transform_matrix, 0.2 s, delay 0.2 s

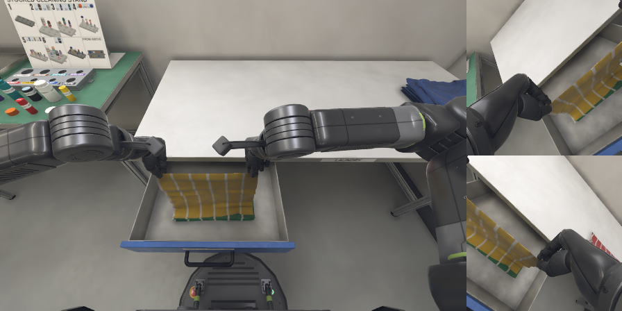R 371 -51 900, -18 0 -98, 97 17 -18, 0, tips 15 35 125, 21 48 125, 4 49 125, -13 47 122, -28 49 109. L 370 199 900, -18 0 -98, -97 16 17, 0, tips 15 -34 125, 21 -47 125, 4 -48 125, -13 -47 122, -27 -49 109. Base. Head 0 47. Camera 126 1 1298, 59 0 -80, 0 -100 0
right matrix: -0.165 0.970 -0.179 0.371 0.986 0.168 0.000 -0.051 0.030 -0.176 -0.984 0.900; gripper: 0.000; thumb: 0.015 0.035 0.125; index: 0.021 0.048 0.125; middle: 0.004 0.049 0.125; ring: -0.013 0.047 0.122; little: -0.028 0.049 0.109
left matrix: -0.160 -0.971 -0.177 0.370 -0.987 0.163 -0.003 0.199 0.032 0.174 -0.984 0.900; gripper: 0.000; thumb: 0.015 -0.034 0.125; index: 0.021 -0.047 0.125; middle: 0.004 -0.048 0.125; ring: -0.013 -0.047 0.122; little: -0.027 -0.049 0.109
base: 0.000 0.000 0.000
head: 0.000 0.821

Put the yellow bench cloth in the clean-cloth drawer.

right matrix: -0.141 0.984 -0.112 0.398 0.990 0.142 0.001 -0.051 0.017 -0.111 -0.994 0.871; thumb: 0.016 0.045 0.122; index: 0.020 0.043 0.123; middle: 0.005 0.047 0.124; ring: -0.013 0.048 0.122; little: -0.028 0.050 0.109
left matrix: -0.137 -0.985 -0.106 0.397 -0.990 0.139 -0.007 0.200 0.022 0.104 -0.994 0.871; thumb: 0.015 -0.047 0.122; index: 0.020 -0.043 0.123; middle: 0.005 -0.046 0.124; ring: -0.013 -0.048 0.122
